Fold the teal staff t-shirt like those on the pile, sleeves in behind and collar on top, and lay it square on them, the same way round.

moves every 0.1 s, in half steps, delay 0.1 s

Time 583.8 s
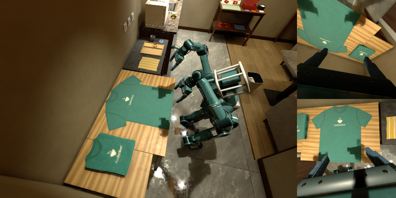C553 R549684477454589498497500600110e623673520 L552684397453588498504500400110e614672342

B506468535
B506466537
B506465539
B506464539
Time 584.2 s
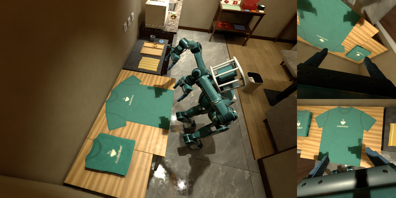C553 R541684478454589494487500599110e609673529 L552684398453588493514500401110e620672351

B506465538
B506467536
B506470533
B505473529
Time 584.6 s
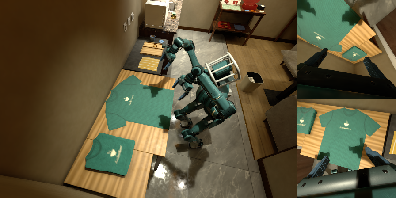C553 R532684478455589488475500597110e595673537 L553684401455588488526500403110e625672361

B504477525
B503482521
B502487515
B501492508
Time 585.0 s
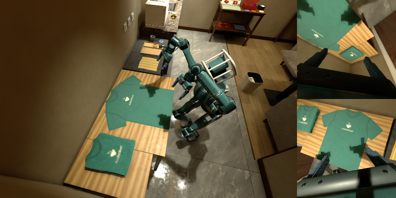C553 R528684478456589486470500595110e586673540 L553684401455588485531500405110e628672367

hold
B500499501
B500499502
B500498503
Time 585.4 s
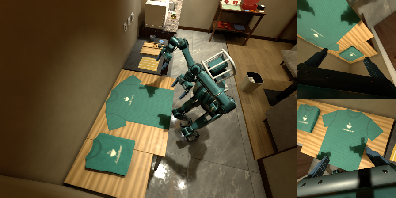C553 R528684477456589485469500595110e585673541 L553684401455588485532500405110e628672368

B501497503
B501495504
B501494506
B501494507
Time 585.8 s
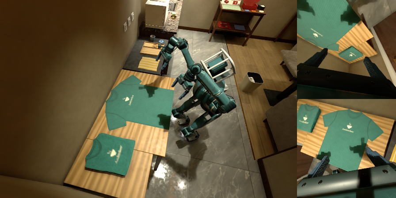C553 R526684478456589485468500595110e583673541 L553684402456588484533500406110e628672369

B501494507
B501493508
B501492509
B501491509
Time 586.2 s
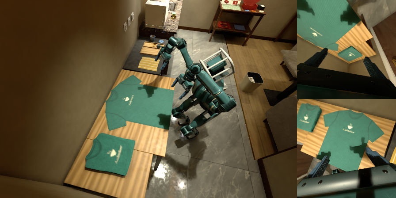C553 R525684477456589484465500594110e580673542 L553684402456588483535500406110e629672371

B501491510
B501490510
B502490511
B502490511
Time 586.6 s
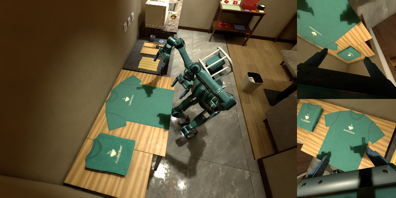C553 R522684477457589482462500593110e575673544 L553684403457588482538500408110e630672374

B502490511
B501490511
B501489512
B502489512
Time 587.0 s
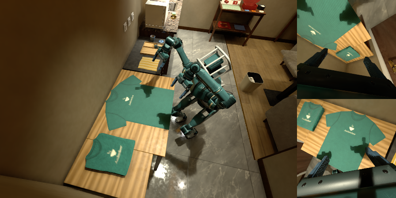C553 R520684476458589481459500591110e570673545 L553684403457588480542500409110e631672377

B502489511
B502490511
B501490511
B501491510
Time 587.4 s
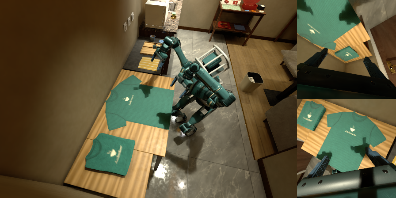C553 R517684476458589479456500590110e565673546 L553684404458588479544500410110e632672381

B501491510
B502491509
B501492509
B501493508
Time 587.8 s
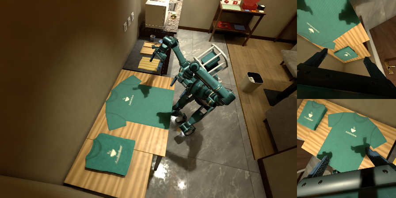C553 R515684475459589478454500589110e561673547 L552684405459588478547500412110e633672383

B501493508
B501493507
B501494506
B501496505
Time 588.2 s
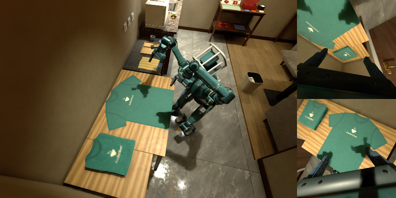C553 R513684475459589477452500588110e558673548 L552684405459588477549500413110e633672386

B501497504
B500497503
hold
hold
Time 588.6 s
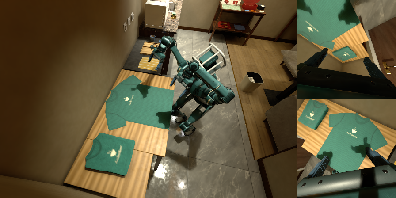C553 R513684475460589477451500587110e557673548 L553684405459588476550500413110e633672387

hold
hold
hold
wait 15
R492508503500502500460 L501508506502494500460
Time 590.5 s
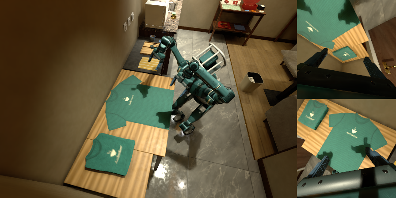C553 R513684475460589477451500587110e557673548 L553684405459588477550500413110e633672386

R483516506500504502460 L504516513504486501460
R477522509500506502460 L504520517504482501462
R477522509500506502500 L504520517504482501500
R475524509500506502500 L506522519504480501500
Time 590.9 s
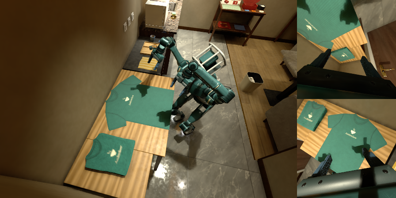C553 R509688476458588478454500589083e555675550 L553687408461589475558502419081e633672387

R473526508500506502500 L505524521506478501500
R470526512500508502500 L505528523506478501500
R468528512500508502500 L505530523506476501500
R468530510500508502500 L507530525508474501500
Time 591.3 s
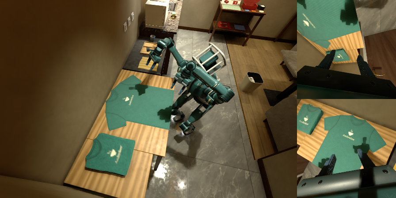C553 R502694478455587481459499591066e553677551 L555694413466590472572506431066e632671389

R466532512500508502500e479524509 L507530525508474501500
R464534513500508502500 L507532525508474501500
R462536513500508502500 L508534529508472501500
R462536513499510504500 L508536531508470501500
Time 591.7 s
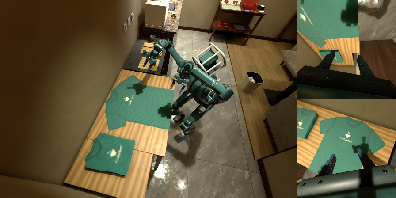C553 R494702481453587484465499594066e549682553 L556701419470591471585511448066e631670391

R462536515499510504500 L508536531508468499500e493492521
R460538515499510504500 L508538531508468499500
R458540514499510504500 L510536534508468501500
R458540514499510504500 L510538534508466501500
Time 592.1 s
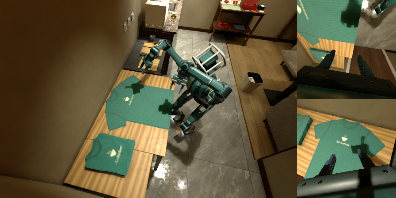C553 R487709484450585487472498596066e546686554 L558708425477593470594514468066e629669395

R455540516500510502500 L510540534510466501500
R455540516500510502500 L509540536510466501500
R455542516499512504500 L510540534510464501500
R455542516499512504500 L507540535510464501500
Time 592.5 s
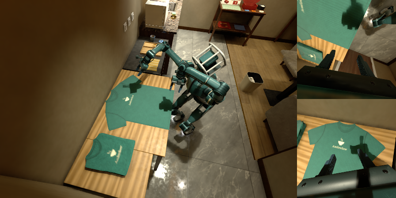C553 R477718487447584491479498598066e543690555 L560717433483594471599516495066e626669399

R453542516499510504500 L509542538510464501500
R453542516499510504500 L509542538508466501500e488496527
R455542518499512504500 L509540536508466501500e490496527
R457542516499512504500e482526496 L509540536510464501500e489498523
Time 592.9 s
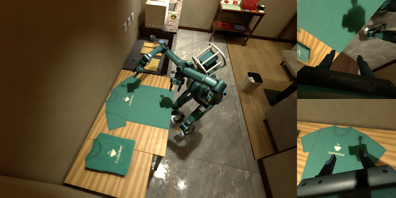C553 R466728492444583496489498599066e540694554 L562727442490596475595517526066e623668405

R455544516499510504500 L509542538510464501500
R455542516499510504500 L507540537510466501500
R458540514499510504500 L507540537510466501500
R458540512499510504500 L510538534508466501500
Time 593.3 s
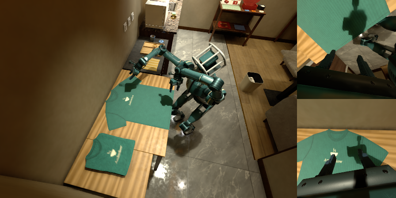C553 R456738495442581500497498600066e537699552 L563736450495598480585515551066e620668409

R458540514499510504500 L508538533508466501500
R460538515499510504500 L507536535508468501500
R462536515499510504500e483530490 L508536533510470501500
R462536513500510502500 L506534531508470501500
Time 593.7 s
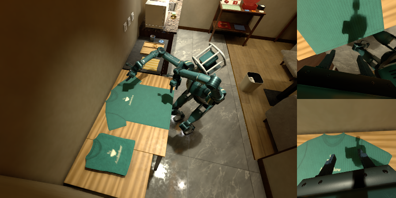C553 R448745498440580504504498600066e533704549 L565743457498599485571512569066e617669414

R464538513498510502500 L506534531508470501500
R464534511499508504500 L506532531508472501500
R466532514499508504500 L506530529508474501500e495500524
R468530512500508502500 L504530527506474501500
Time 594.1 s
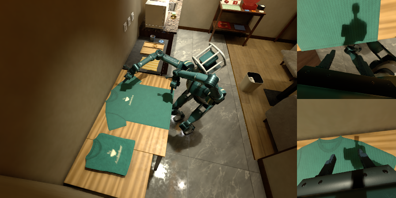C553 R440753501439579508511499599066e530708545 L566751463500600491554508584066e615669418

R470528512500508502500 L504528527506474503500
R471526508499506504500 L505526525506476501500
R472526510499506504500 L505524523506478501500
R475526509500506502500 L503524523506480501500
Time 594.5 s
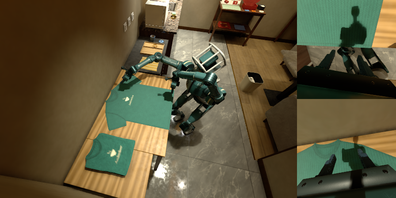C553 R433760504438577511517500598066e528712540 L567758470501600496535504593066e614670423

R477522509500506502500 L503522521506482501500
R479520507500506502500 L504520519504484501500
R483518506500504502500 L504516515504486501500
R489510505 L501510508502492500500
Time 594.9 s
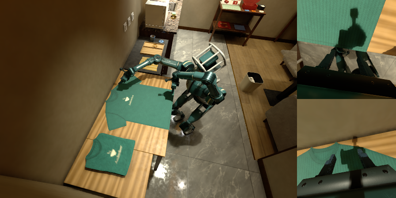C553 R429764505438577514521500598066e527716536 L568762473500600499525501597066e613670426

hold
hold
hold
R498512502500502500500 L500512500
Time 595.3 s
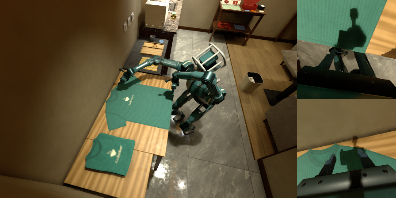C553 R428765506437577514522500598066e527717536 L568763474500600500522500597066e612670426

R494524503 L500528502
R491534505 L500542502e479516503
R491540505 L499546504500498502500e474522497
R491544507 L499550504
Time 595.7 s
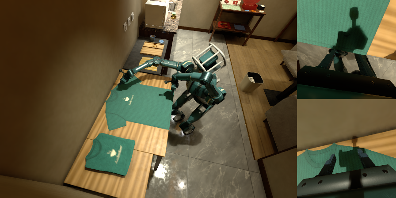C553 R426772507437577514522500597066e526720534 L568771475500600500522500598066e608674427

R489546507 L499554504e471526504
R489542507 L498552502e466530497
R491540505 L498548502502500500500e467532493
R491534505 L500542502e473530492
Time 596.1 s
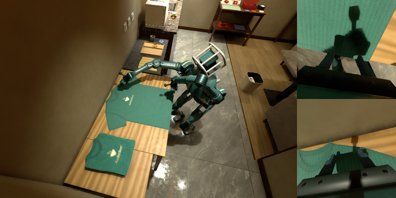C553 R424781508437577514522500597066e525726532 L567782475500600500522500598066e601680427

R493528505 L500532502e477528491
R498516502 L500518502e487518494
hold
hold
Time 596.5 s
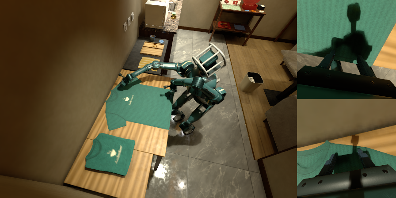C553 R423785509437577514522500597066e525728531 L567787476500600500522500598066e598684425

hold
hold
R498502502 L500502500
R496504501 L500504500
R496506499 L500506500
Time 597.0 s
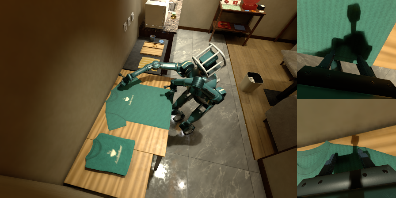C553 R423785509437577514522500597066e525729530 L567787476500600500522500598066e598684425

R496506499 L500506500
R496506501 L500506500
R496504501 L500506500
R496504501 L500506500
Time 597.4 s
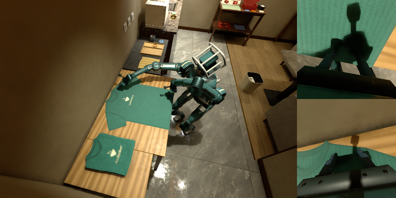C553 R422786509437577514522500597066e524730529 L567789476500600500522500598066e598685426

R496506499 L500506500
R496506501 L500506500
R496506501 L500506500
R496504501
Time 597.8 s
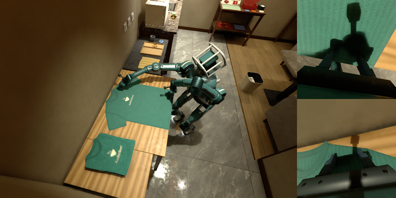C553 R421788509437577514522500597066e524732527 L567789476499600500522500598066e597685426

R496506499
R496506499
R496506501
R496506501
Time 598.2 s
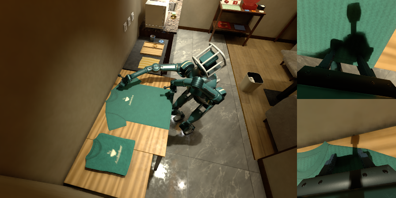C553 R420788509437576514522500597066e524733525 L567789476499600500522500598066e597685426

hold
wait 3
R498508502 L500506498
L500506498498500500500
R498508502500500498495 L500506500498500500494
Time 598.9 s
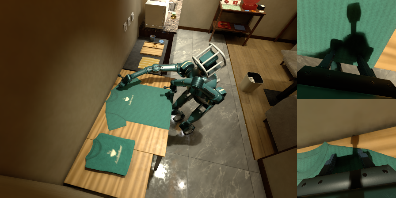C553 R420788509437576514522500597066e524734525 L567789476499600500522500598066e597685427

hold
R500508500500500500495
R500508502 L500504498
R498510502500500498495 L500504498500500498495
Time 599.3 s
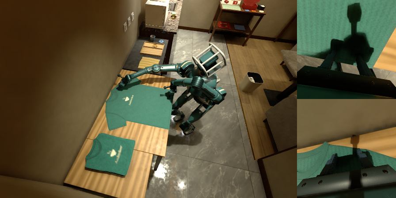C553 R420788509437576514522500598061e524734524 L567789476499600499522501598060e597685427

L500506498
hold
L500506500
R500510500500500500494 L500506500500500500494
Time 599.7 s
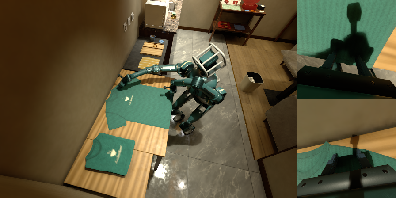C553 R419788509437577514522500598056e525735523 L567789475499600500522500598056e597685427

hold
R500512502
hold
R500512502500500498495 L500506500500500498495
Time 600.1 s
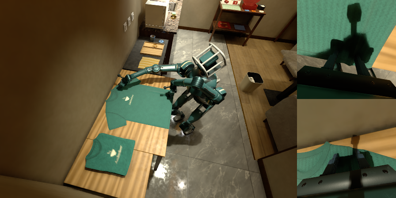C553 R419788509437576514522500598051e525735523 L567789475499600500521501598050e597685427

hold
hold
hold
R500512502500500498494 L500504500500500500494
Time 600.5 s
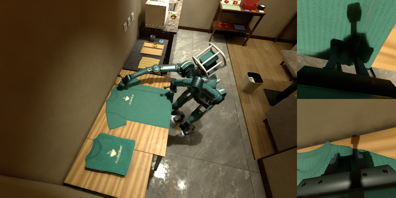C553 R419788509437576514522500598042e525735523 L567789475499600500521500598042e597685427

hold
L502506500
hold
R500512502500500498495 L500506500500502498495
hold
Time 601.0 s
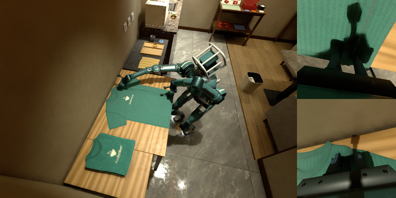C553 R419788509437576514522500598037e525735523 L567789475499600500521500598036e597685427

hold
hold
R500512502500502498494 L500506500500500500494
hold
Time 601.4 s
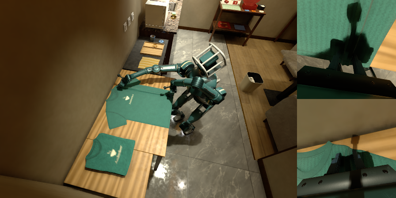C553 R419788509437576515523500597031e525735522 L567789475499600500522500598030e597685427

hold
hold
R500512502500500500494 L502506500498500498495
hold
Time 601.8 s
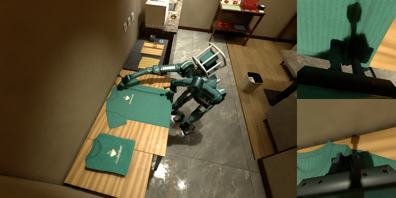C553 R419788509437576515523500597025e525735522 L567789475499600499522501598026e597685427

hold
hold
R502512502500500498495 L502506500500500498494
hold
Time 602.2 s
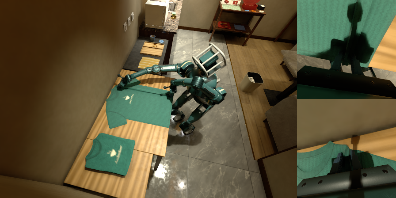C553 R419788509437576514523500597021e525735523 L567789476499600499521501598020e597685427

R500512502500500498494 L500506498500500500495
hold
hold
R500514502
R500514502500500498495 L500506500500500498494
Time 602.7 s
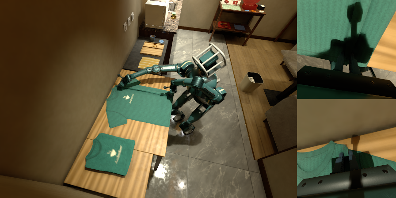C553 R419788509437576514523500597015e525735522 L567789476499600500521501598015e597685427

hold
R502512500500500498496 L502506498500502498497
hold
R500514502
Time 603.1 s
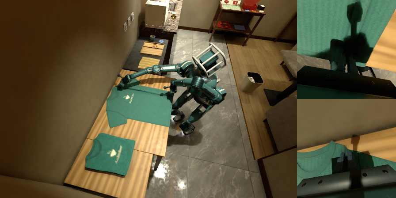C553 R419788509437576514523501597008e525735523 L567789476499600500522500598007e597685426

hold
hold
R502512502 L500506500
hold
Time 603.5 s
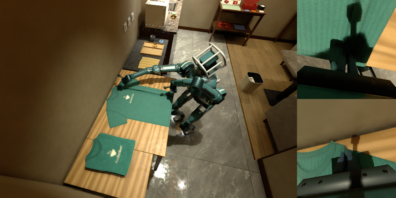C553 R419788509437576514523501597008e525735523 L567789476499600500522500598007e597685426

hold
R500514502
hold
hold
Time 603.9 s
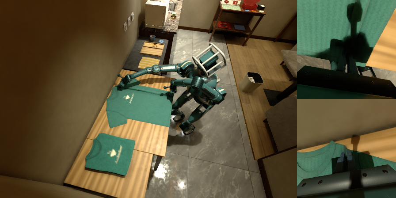C553 R419788509437576514523501597008e525735522 L567789476499600500522500598007e597685426

R502512502
L500508498
R500514502
L500506498
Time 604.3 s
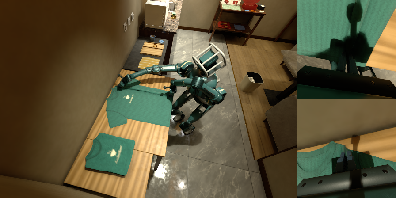C553 R419788509437576514523501597008e525735522 L567789476499600500522500598007e597685426

hold
hold
R502512502
hold
hold
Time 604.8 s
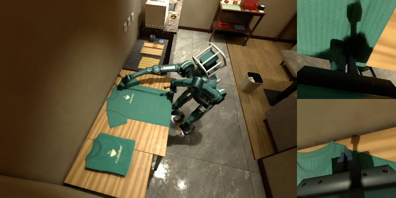C553 R419788509437576514523501597008e525735523 L567789476499600500522500598007e597685426

R500514502
hold
hold
hold
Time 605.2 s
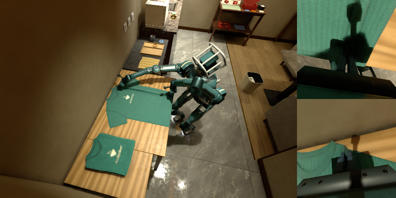C553 R419788509437576514523501597008e525735522 L567789476499600500522500598007e597685426

R502512502
hold
R500514502
hold
hold
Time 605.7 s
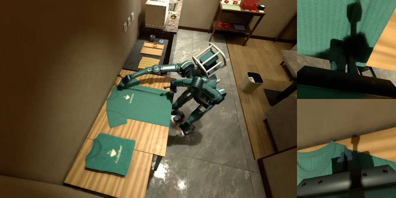C553 R419788509437576514523501597008e525735522 L567789476499600500522500598007e597685426

hold
R502512502
hold
R500514502
hold
